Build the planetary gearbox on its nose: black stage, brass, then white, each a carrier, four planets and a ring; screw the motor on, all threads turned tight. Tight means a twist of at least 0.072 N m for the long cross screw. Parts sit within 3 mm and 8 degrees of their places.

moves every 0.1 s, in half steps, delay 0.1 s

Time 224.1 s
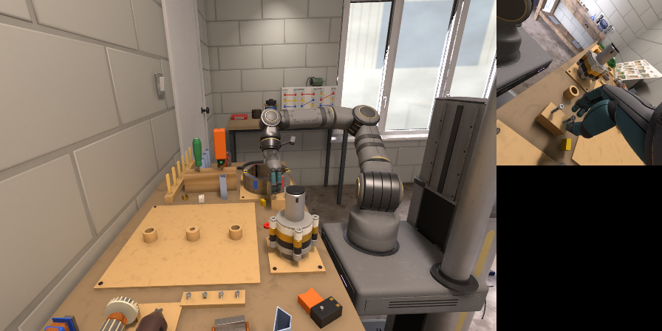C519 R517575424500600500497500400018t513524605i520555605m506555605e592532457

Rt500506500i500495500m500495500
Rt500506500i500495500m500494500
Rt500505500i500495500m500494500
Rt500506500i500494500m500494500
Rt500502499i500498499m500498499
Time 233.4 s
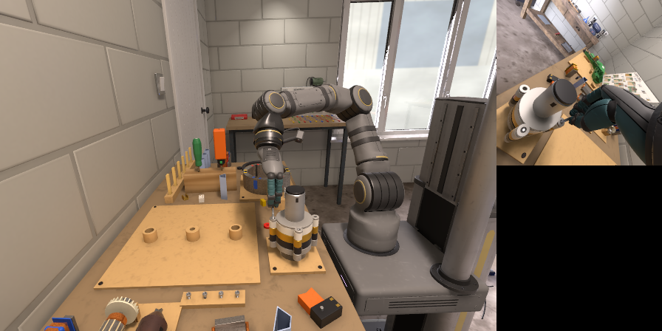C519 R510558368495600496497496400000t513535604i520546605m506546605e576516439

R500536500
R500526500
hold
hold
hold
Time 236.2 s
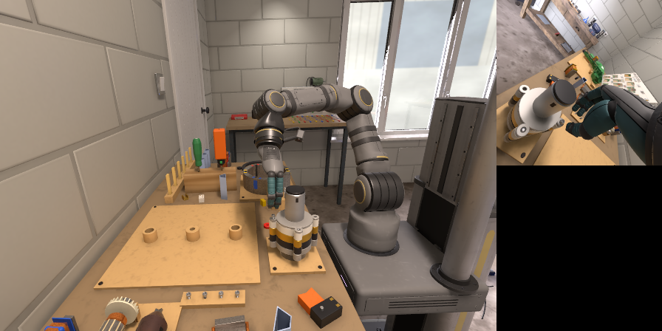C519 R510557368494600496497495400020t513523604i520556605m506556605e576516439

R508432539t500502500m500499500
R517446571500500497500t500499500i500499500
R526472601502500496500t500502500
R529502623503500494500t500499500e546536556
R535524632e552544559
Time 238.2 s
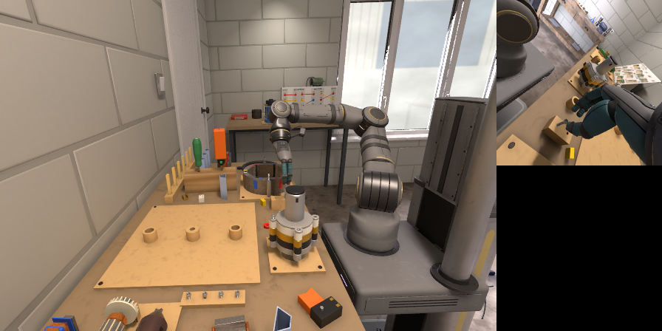C519 R525569425500600500497500400018t513524604i520555605m506555605e599534457

hold
R499514501
R499528501e501512507
R499536501e502514509
R500534500e501514507
hold
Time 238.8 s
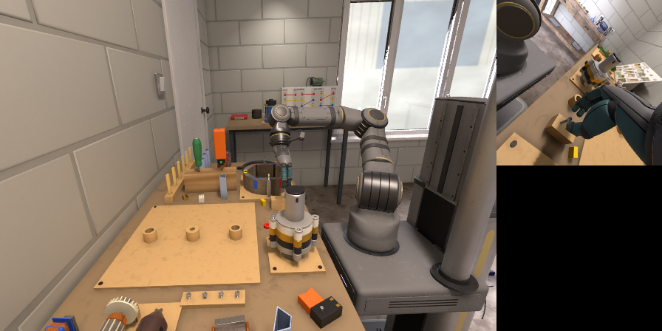C519 R525573425500600500497500400018t513524604i520555605m506555605e599535458

hold
hold
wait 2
R497502500t500504500i500496500m500495500
hold
Rt500504500i500495500m500495500
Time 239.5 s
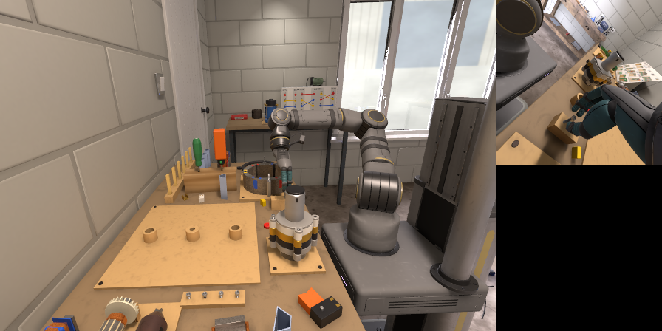C519 R525575425500600500497500400017t513525604i520554605m506554605e600536458

R500502500t500504500i500495500m500495500
Rt500504500i500495500m500495500
Rt500504500i500495500m500495500
Rt500504500i500495500m500495500
Rt500501500i500498500m500499500
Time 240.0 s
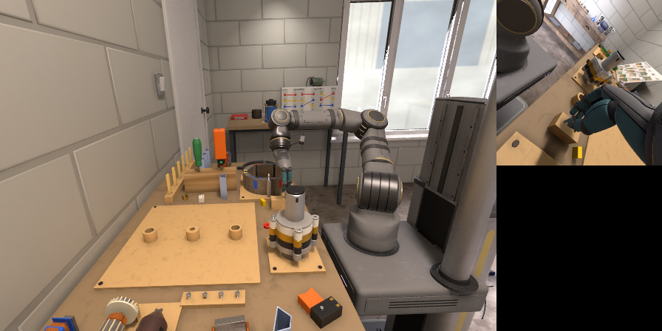C519 R525575425500600500497500400004t513530605i520547606m506546605e600536458

Rt500503499i500499499m500499499
hold
hold
hold
hold
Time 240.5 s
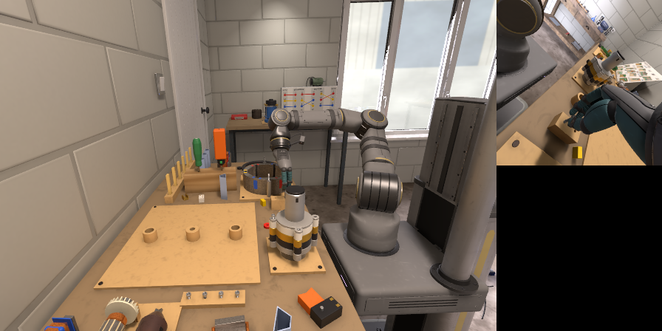C519 R525575425500600500497500400003t513530605i520546605m506545605e600536458

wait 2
R497498500
R497488500
R497472500
R499452499
R499434499
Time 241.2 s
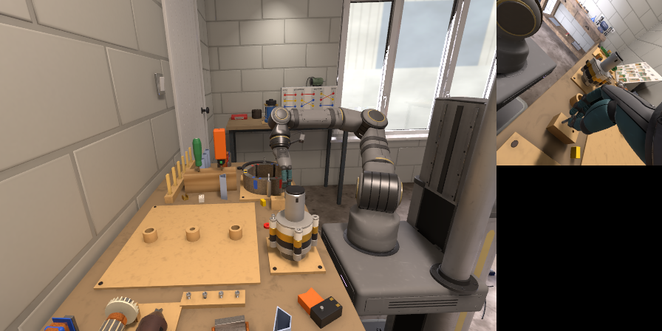C519 R525574425500600500497500400003t513531605i520547605m506545605e599536458

R502424487
R504422472
R509432448
R513444425
R519452403
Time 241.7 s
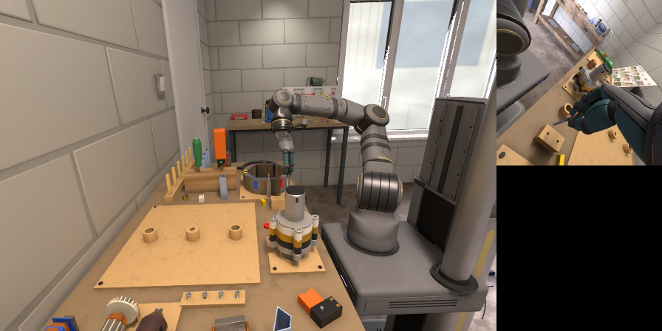C519 R525561422500600500497500400003t513531604i520547605m506545605e599532456

R521454385e498474480
R523454372e494472479
R525452365e485470475
R527452364
R527452364
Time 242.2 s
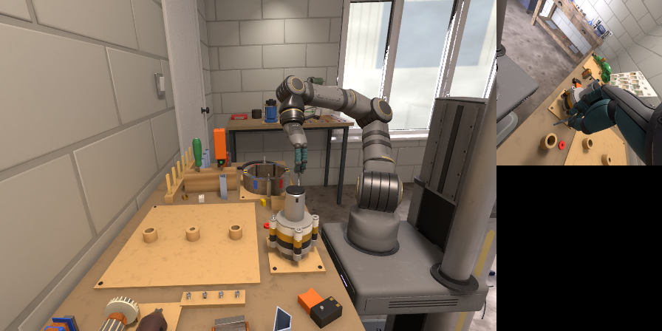C519 R530550398500600500497500400003t513531604i520547605m506545605e598526451

R526456372
R523460383
R519466400
R516474417
R512492434
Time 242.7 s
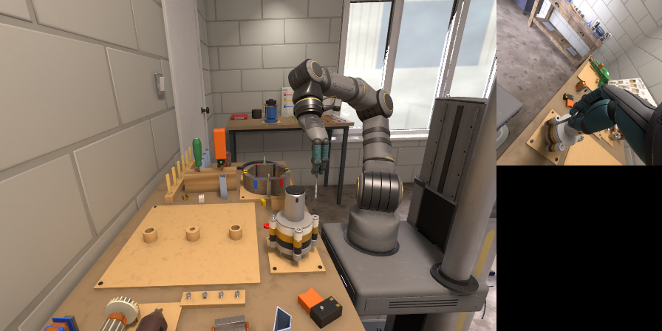C519 R535542375500600500497500400003t513531604i520547605m506545605e594519444

R509512451
R506528468
R503536483t501502499
R500528494
hold
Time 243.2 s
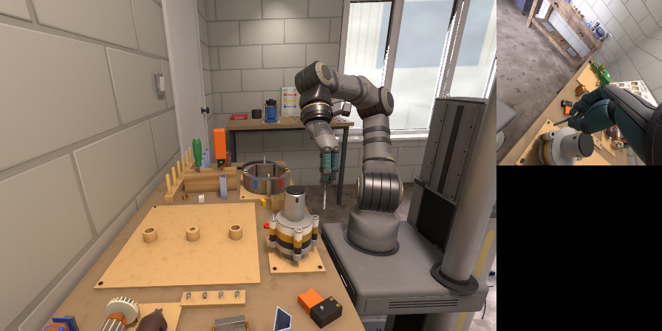C519 R537545367500600500497500400003t513531604i520547605m506545605e593517441

hold
hold
hold
R491502505
R486506508
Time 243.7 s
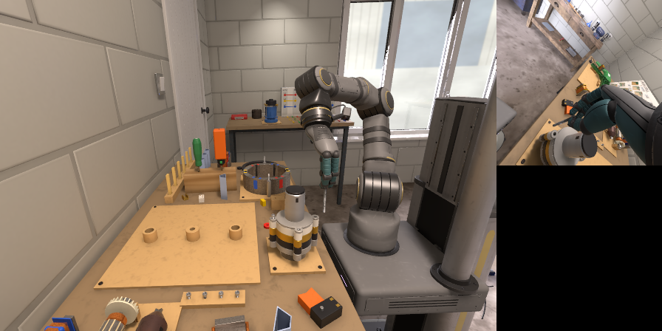C519 R537547366500600500497500400003t513531604i520547605m506545605e593517441

R478508512
R477510510
R478512509
R484512504e487498501
R489512500
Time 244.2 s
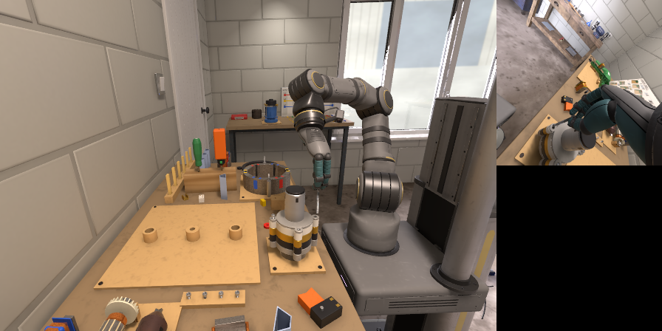C519 R533549368500600500497500400003t513531604i520547605m506545605e592517441

R492512497
R493512495
R494510497
R497508497
hold
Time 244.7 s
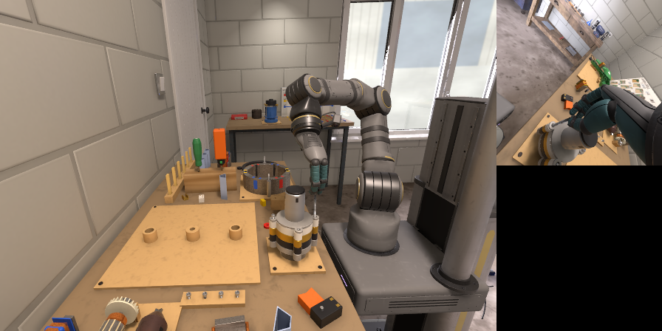C519 R532551368500600500497500400003t513531604i520547605m506545605e591517441

hold
hold
hold
R503506506496500504500
R507514510491500508500
R508524512491500511500
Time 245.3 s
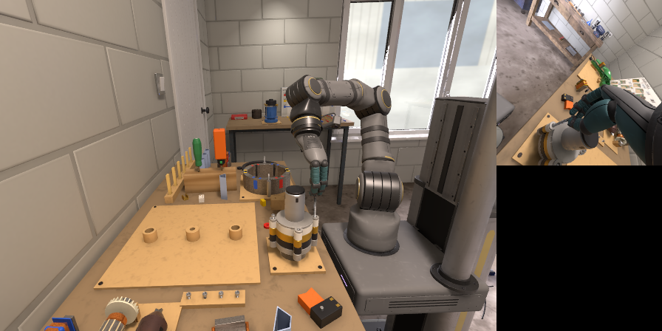C519 R532552367500600499497499400003t513531604i520547605m506545605e591517441

R507532510493500510500
R503538506
R500540503497500503500
R499540501
R499538501
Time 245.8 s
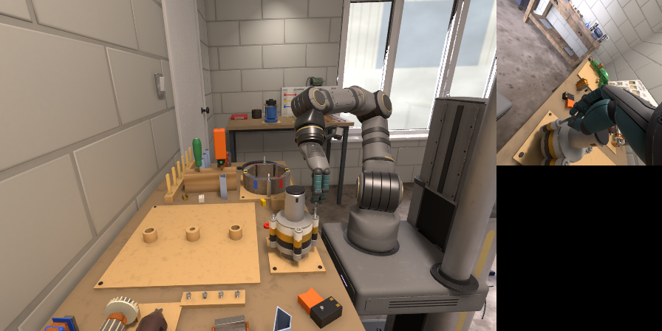C519 R533558369495600495497495400003t513531604i520547605m506545605e594520446

R499536501
R499534501
R499524501
hold
hold
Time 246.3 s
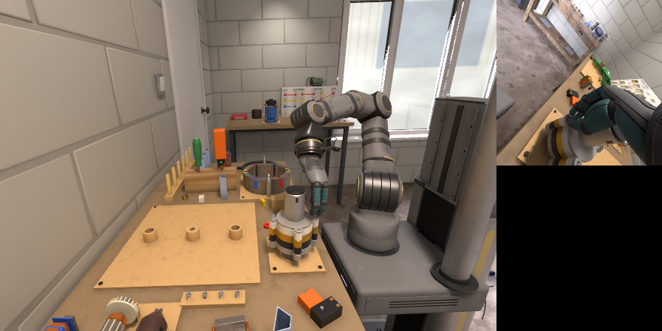C519 R533564369494600494497494400003t513531604i520547605m506545605e594521446

Rt500502500
hold
hold
Rt500501500i500499500
Rt500500499i500499500m500499500
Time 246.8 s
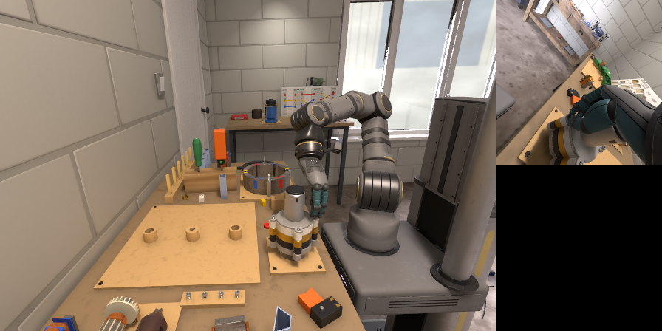C519 R533565369494600494497494400002t513531604i521547605m506545605e594521446

Rt500499500i500501500m500501500
Rt500498500i500502500m500502500
Rt500497500i500503500m500503500
Rt500496500i500503500m500503500
Rt500492500i500508500m500510500
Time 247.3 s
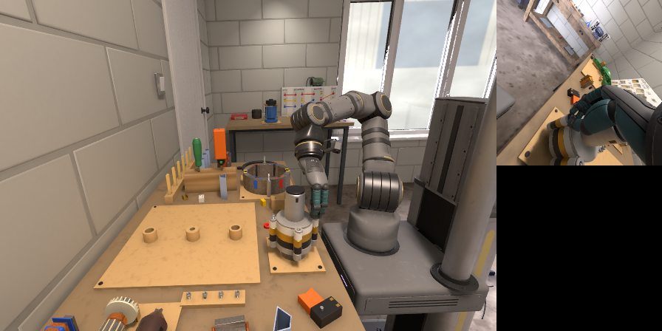C519 R533565369494600494497494400006t513529604i521549606m506547605e595521446

Rt500494500i499507500
Rm500506500
hold
hold
hold
hold
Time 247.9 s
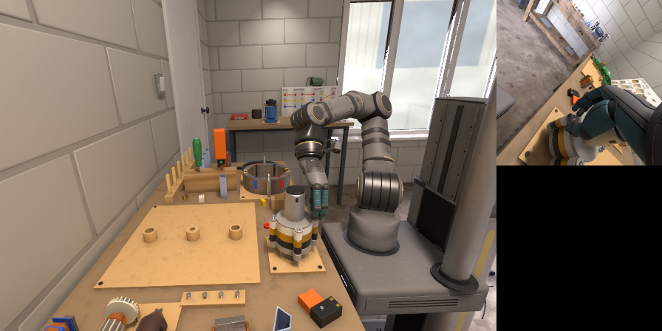C519 R533565369494600494497494400022t513522604i520557606m506556605e595521446

hold
R500496500
R500486500e497490503
R497472500e497474503
R497454500e497456503
R497438500e499444499
R499430501e500440500
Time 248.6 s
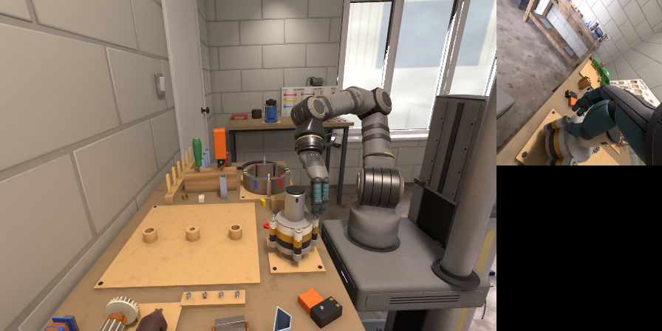C519 R533562369494600494497494400022t513522604i520557606m506556605e594518447

R499430501e501438499
R499434501e500440500
R499440501e500440500
R500440500e500440500
R500440500e500440500
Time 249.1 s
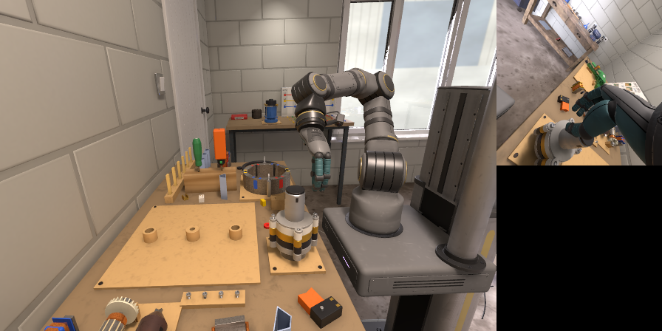C519 R533548369494600494497494400022t513522604i520557606m506556605e594507447

R499440501e500440500
R499440501e500440500
R499442501e500440500
R499450501e499440501
R497464500e499452501
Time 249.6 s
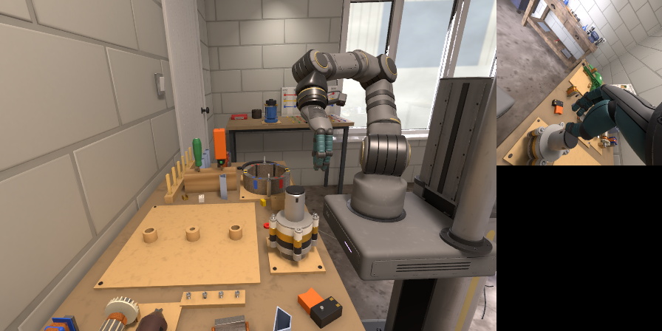C519 R533537369494600494497494400022t513522604i520557606m506556605e594495447

Re499470501
R497492500
hold
hold
R490498515500506500500t500498501i500502500m499502500
R479496533500514500500t500492501i500507500m499508500
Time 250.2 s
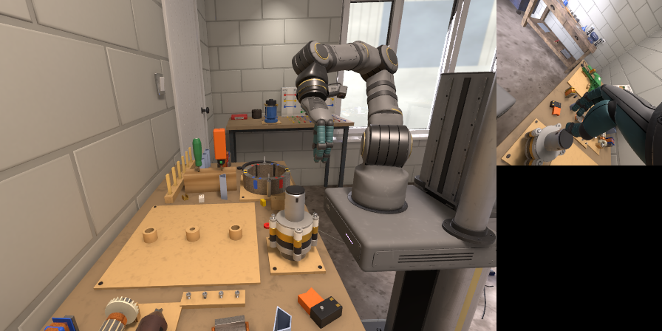C519 R533533369494600494497494400022t513522604i520557606m506556605e594489447

R462494559499524499500t500487500i500513500m500513500
R449492580500534497500t500483500i500516500m500516500
R434492599500542497500m500512500
R426492612500550497500
R420490620500552497500
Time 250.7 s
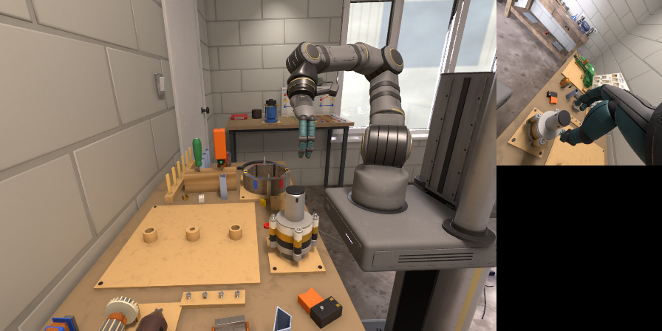C519 R528532377495600495484494401051t513508605i520571606m505571606e598490447

R419490624502554496500
R419490624502554496500
R419490624503556497500
R419490624501556499500
R419492627501556499500e473478479
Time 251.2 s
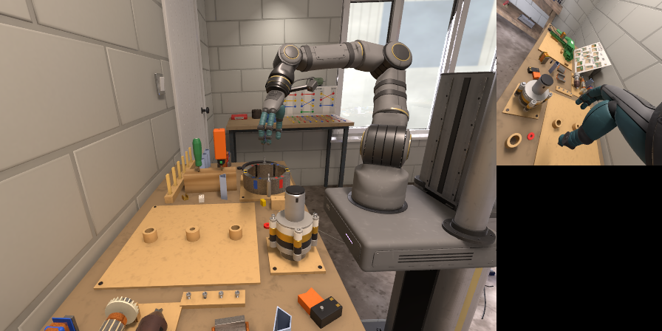C519 R511530402496600497449495414060t513503605i520575606m505575606e600487442

R419492627500556497500e463478480
R417492626502554496500e453478481
R417490626503554497500
R417490623503554497500
R417490623501556499500
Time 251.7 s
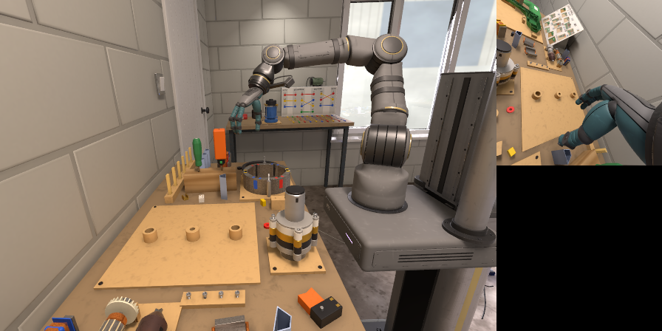C519 R497529424497600498423496436060t513503605i520575606m505575606e593483439

R417490623501556499500
R417490623501554499500
R420490620503552497500
R426490609503548497500
R434494594501544499500
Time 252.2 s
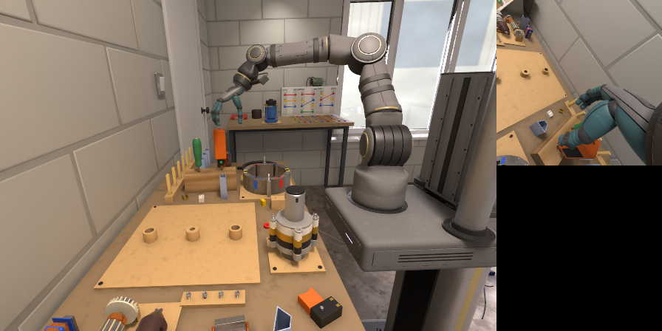C519 R480527450499600499405499470060t513503605i520575606m505575606e580483439

R445506576501536499500
R455520561501530499500
R469534540501520499500
R482538522
R493530510
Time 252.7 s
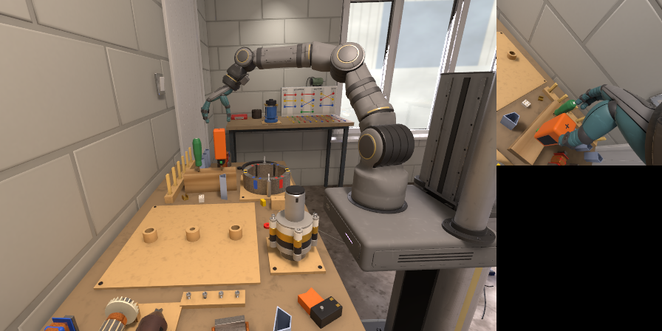C519 R470528465500600499400500494060t513503605i520575606m505575606e569488442

hold
hold
hold
hold
R503502500500494500500t500501500i500499500m500497500
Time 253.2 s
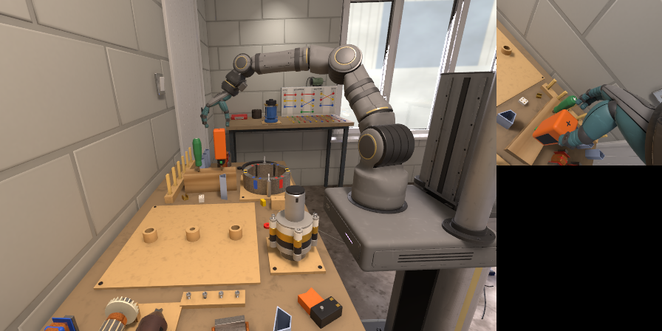C519 R469532466500600500400500496060t513503605i520575606m505575606e568488443

R508506500500488500500t500503500i500498500
R508508500500488500500t500499500i500501500m500500499
R507512502t500501500i500500499m500499500
R503516500
R501522499i500501500
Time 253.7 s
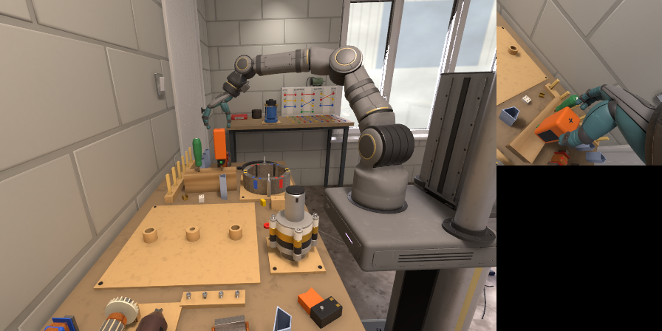C519 R471534467500600500400500490058t513504605i520574605m505573605e569489445

R500526500t500502500i500500501m500498500
R500528500t500499500i500499501m501500500
R500530500t500501500i500497500m500499500
R500530500
R500530500
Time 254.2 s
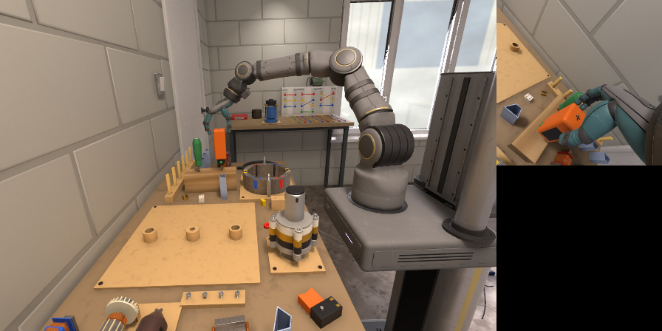C519 R471539467500600500400500490055t513505605i520573606m505572605e570490446

R499530499i500499500
R497528500t499500500i500500499m500501500
R499526499t500501500i500501500
Ri500501500
R500510500
